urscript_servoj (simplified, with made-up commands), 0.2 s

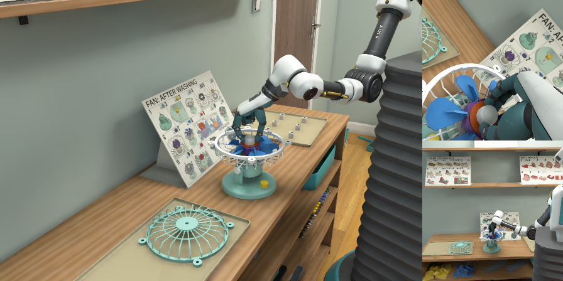R joints 23 -1 84 -28 -81 46, 542 -300 166, 1 0 -100, 67 -75 0, 24, tips 15 26 125, 24 65 125, 6 64 125, -10 42 56, -22 42 51. Torso joints 455. Base. Camera 1281 449 627, -57 -71 -41, -78 63 -2
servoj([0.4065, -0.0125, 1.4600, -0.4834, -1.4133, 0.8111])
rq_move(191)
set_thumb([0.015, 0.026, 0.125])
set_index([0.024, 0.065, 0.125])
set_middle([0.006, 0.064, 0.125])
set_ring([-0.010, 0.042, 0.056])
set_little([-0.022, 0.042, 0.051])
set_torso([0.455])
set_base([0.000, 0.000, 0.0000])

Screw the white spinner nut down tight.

servoj([0.5066, -0.0636, 1.2692, -0.6768, -1.5576, 1.2088])
rq_move(230)
set_thumb([0.016, 0.041, 0.120])
set_index([0.023, 0.058, 0.123])
set_middle([0.006, 0.059, 0.123])
set_ring([-0.011, 0.042, 0.057])
set_little([-0.021, 0.042, 0.051])
set_base([0.000, 0.000, 0.0003])
